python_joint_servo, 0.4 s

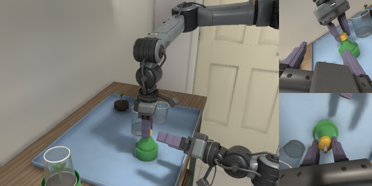R joints 85 19 -101 84 -77 -4 166, 504 -86 106, 0 0 -100, 19 98 0, 33. L joints -11 25 -43 115 16 -5 -30, 443 18 140, 86 -51 -6, -43 -64 -64, 94. Torso joints 516. Base. Camera 525 670 590, 1 -91 -41, -100 -2 2
right.servo_j([1.477, 0.324, -1.771, 1.464, -1.336, -0.066, 2.905])
right.gripper.move(0.033)
left.servo_j([-0.186, 0.444, -0.756, 2.000, 0.285, -0.093, -0.517])
left.gripper.move(0.094)
torso.move(0.516)
base.move(0.000, 0.000, 0.000)

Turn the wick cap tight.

right.servo_j([1.475, 0.330, -1.767, 1.475, -1.332, -0.069, 2.909])
right.gripper.move(0.046)
left.servo_j([-0.186, 0.445, -0.756, 2.002, 0.285, -0.095, -0.517])
